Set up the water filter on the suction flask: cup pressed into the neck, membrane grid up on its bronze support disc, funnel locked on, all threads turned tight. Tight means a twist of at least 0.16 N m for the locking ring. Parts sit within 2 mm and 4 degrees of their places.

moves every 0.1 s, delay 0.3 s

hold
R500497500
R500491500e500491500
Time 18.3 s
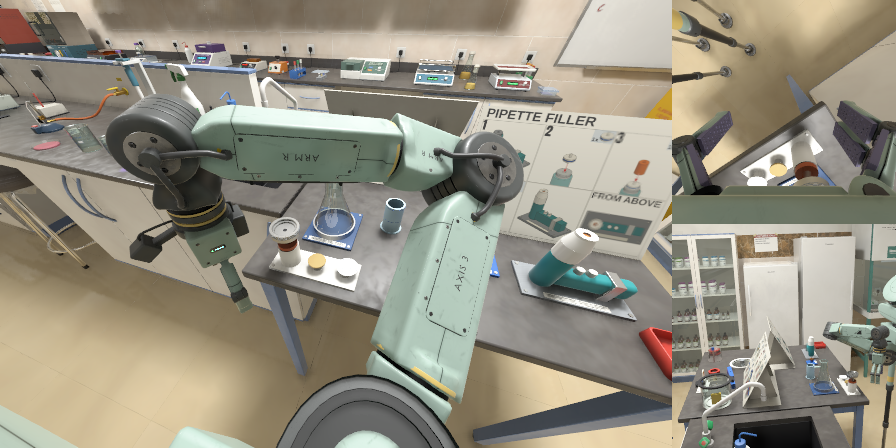C543 R457583307496600501442497581120e547540319

R500486500e500484500
R500485500e500484500
R500492500e500491500
hold
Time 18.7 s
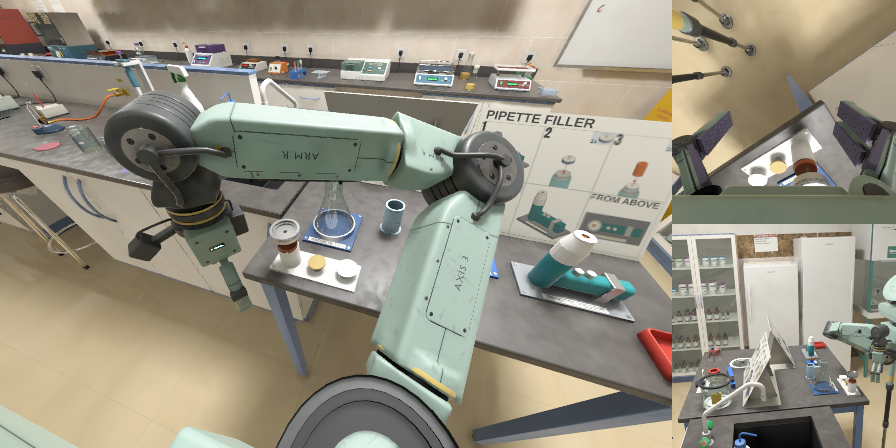C543 R457582307496600501442497581120e547541318

R500500500
hold
hold
hold
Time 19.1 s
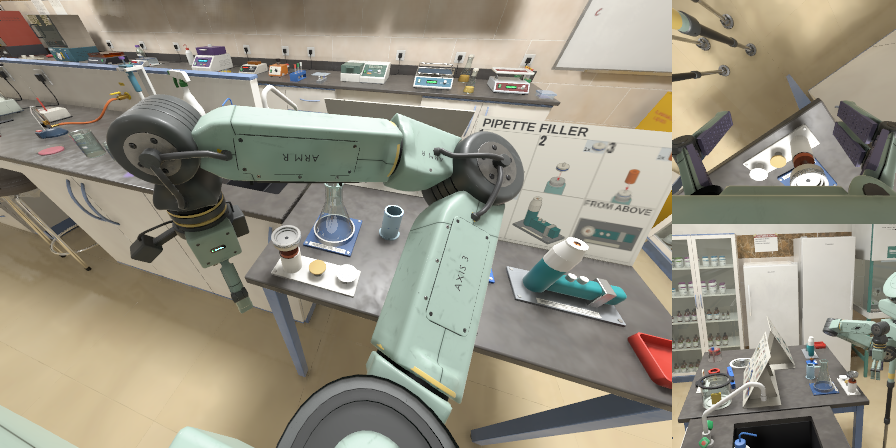C543 R457583307496600501442497581120e547540319

B494500500
B480500500
B464500500
B452500500
B450500500
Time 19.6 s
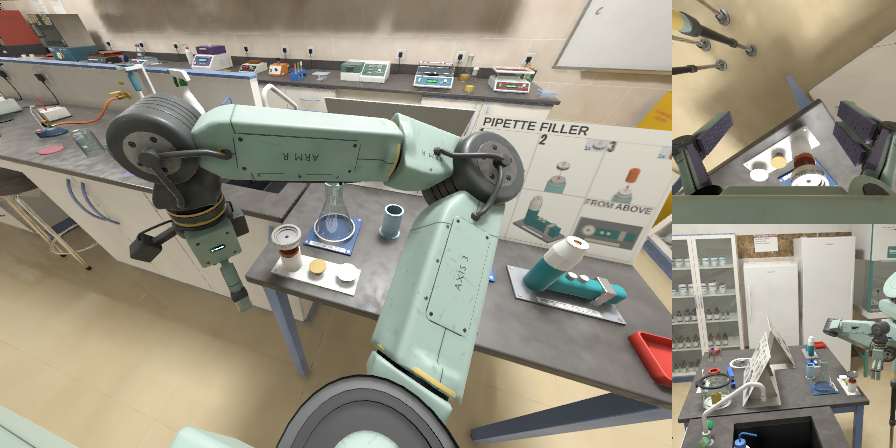C543 R457583307496600500442497581120e547540319

B456500500
B469500500
B486500500
hold
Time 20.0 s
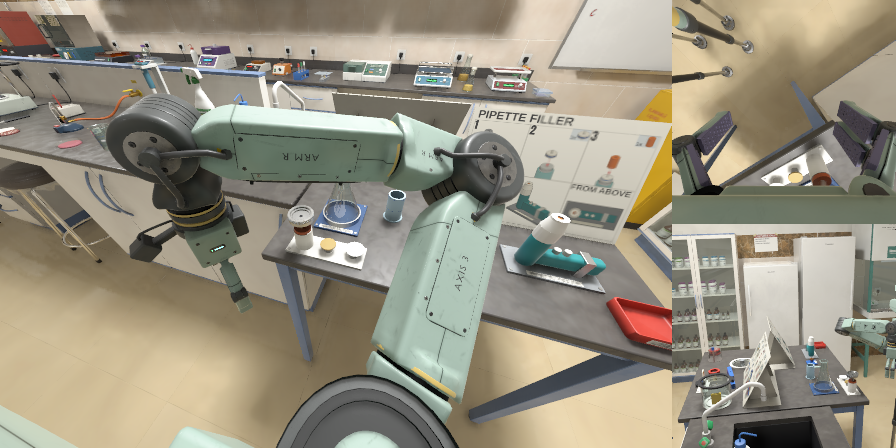C543 R457583307496600501442497581120e548540321

hold
hold
hold
hold
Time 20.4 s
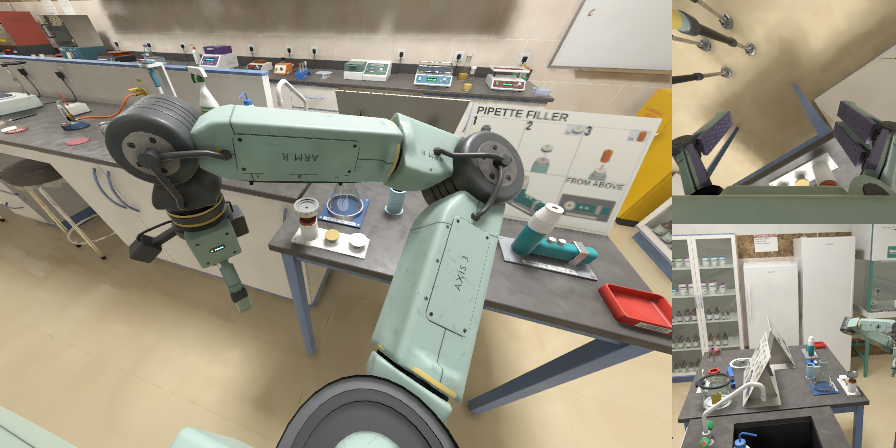C543 R457583307496600501442497581120e547540318

hold
R502499502501504501472
R504497505501508503500
R507495508502512505500
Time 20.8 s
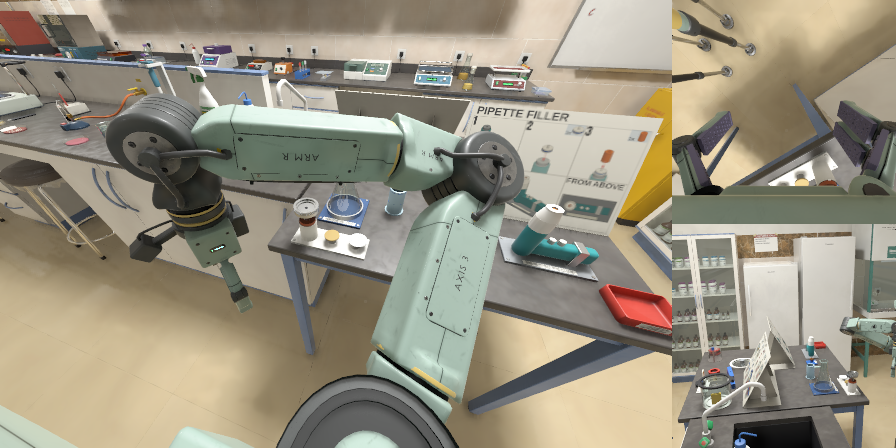C543 R457583307496600501442497581120e547540319

R509495510502515507500
R510494511502517507500
R510494511502517507500
R510494511502517507500
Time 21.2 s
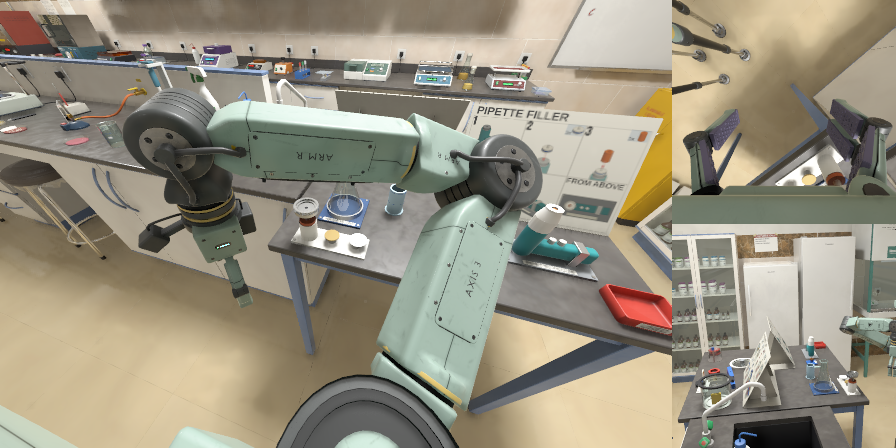C543 R459581309491600504454492588103e551540316

R510494511503517507500
R510494512503518507500
R509494512502517507500
R510494511502517507500
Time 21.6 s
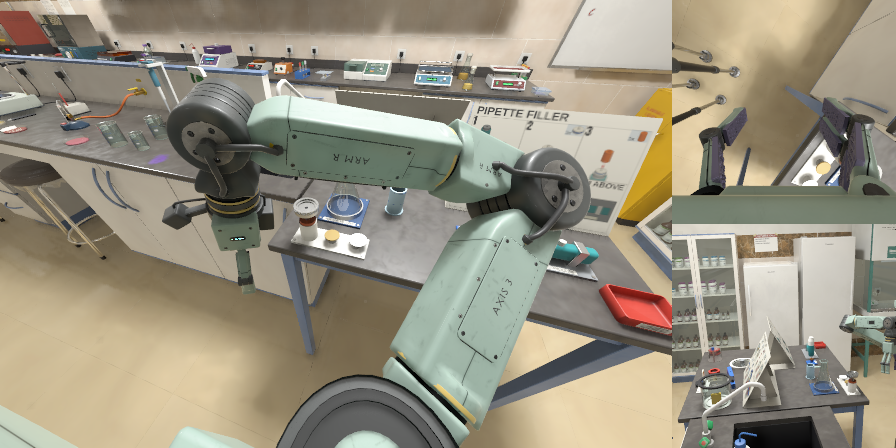C543 R463579314482598510479486597092e561541310

R510494511503517506500
R510494511503518506500
R510494511502517507500
R510494512502517507500
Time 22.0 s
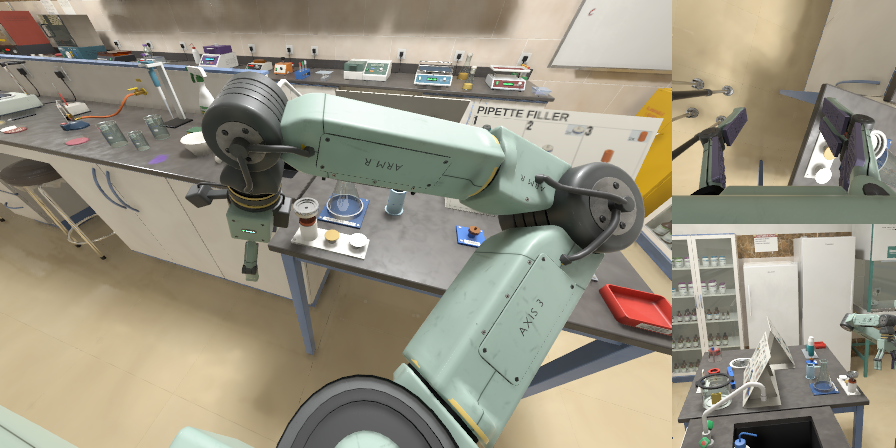C543 R467576319476595519506481598092e568542302

R510494512503517507500
R510495512503518507500
R510496512503517507500
R510497513502517507500
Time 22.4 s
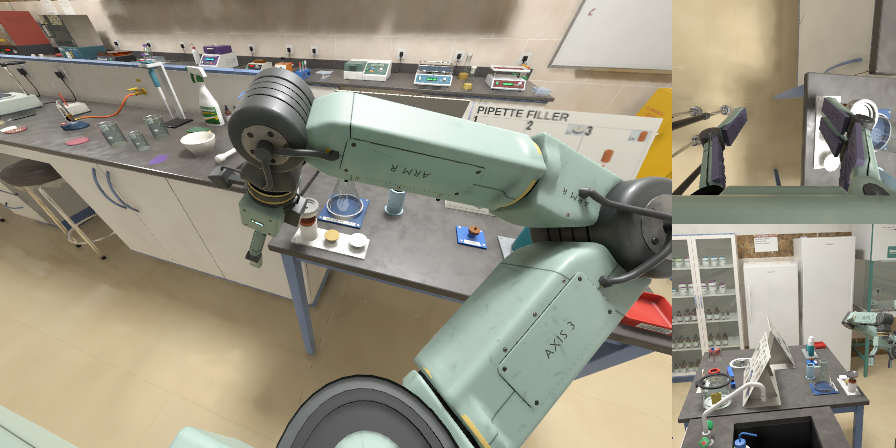C543 R471574324473592529532480593092e574541295

R510497513502517507500e507500487
R510498513503518507500e506506494
R509499513503517507500e505510500
R509500514503517507500e505507498
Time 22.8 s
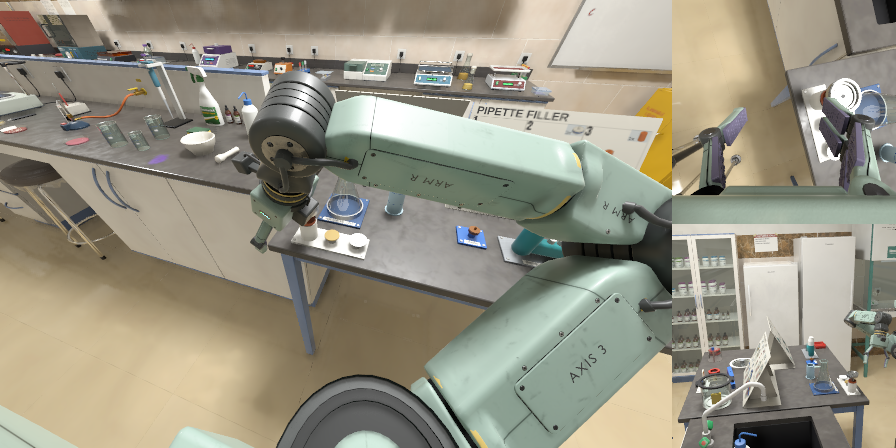C543 R476572329472588539556482581092e578540287

R509501513502517507500e504499492
R510501513502518507500e503496490
R510500514503518507500e502495491
R509500514503517506500e501501499
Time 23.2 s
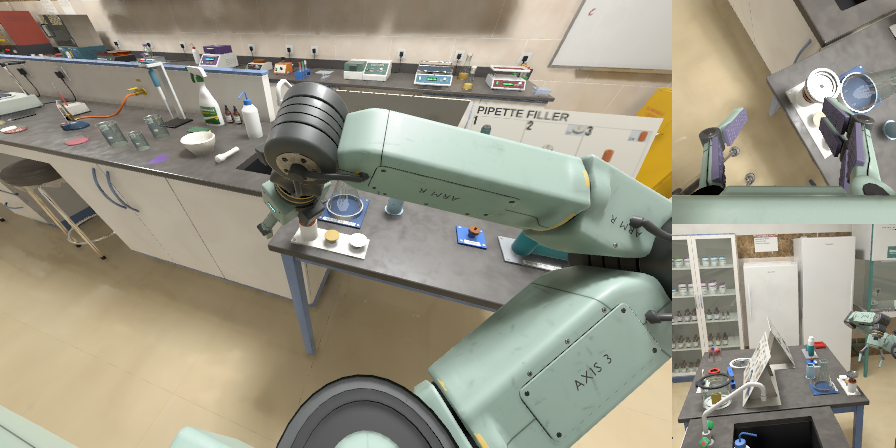C543 R480572335475583549576486563092e580543286

R510500513503517506500e500506505
R509500513503517507500e500504504
R508500512502515506500
R506501509502512504500
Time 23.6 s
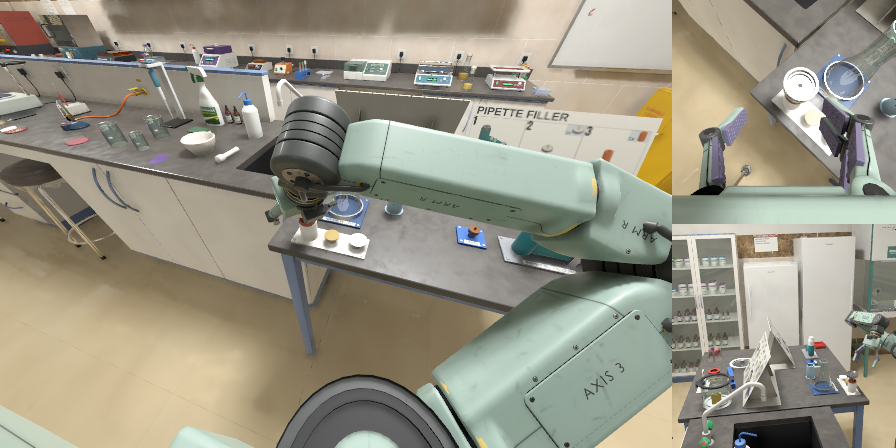C543 R484572341481579558591492540092e581542283

R505500506501508503500
hold
R501500501
hold
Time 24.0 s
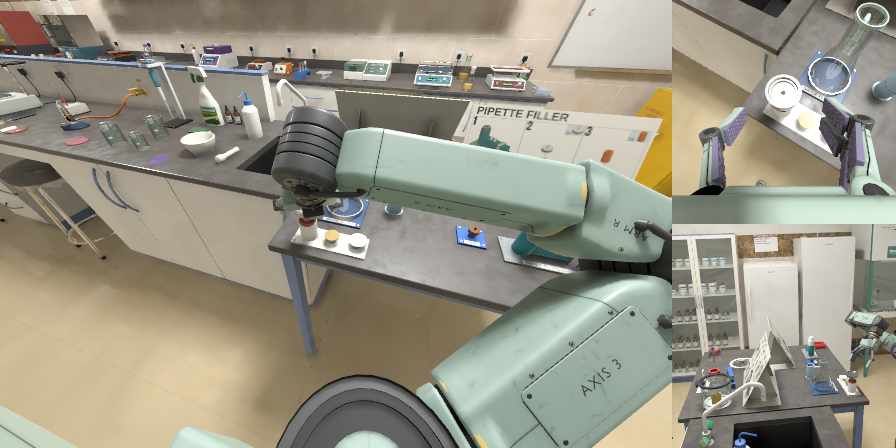C543 R487572345487576564598499521092e581542283

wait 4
R498507507500501500486
R496514514e497512517
R493521521e495522528
R492524524
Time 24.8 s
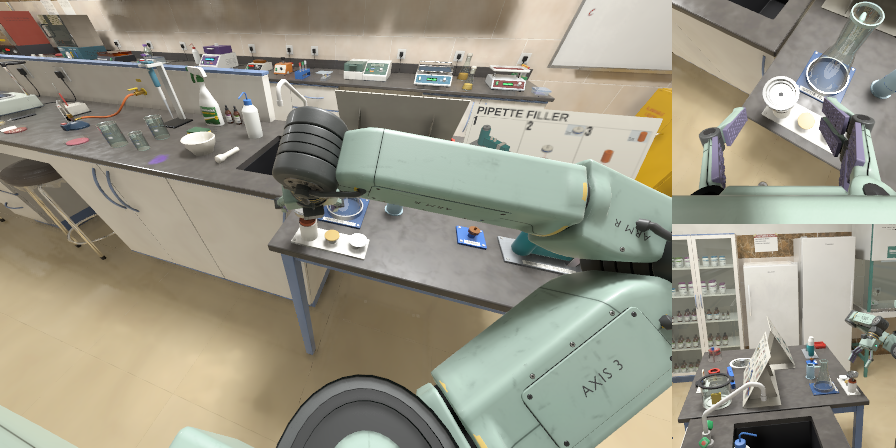C543 R487572345487576564598500520092e581542283

R493522522
R495517516
R497514512
R498511510
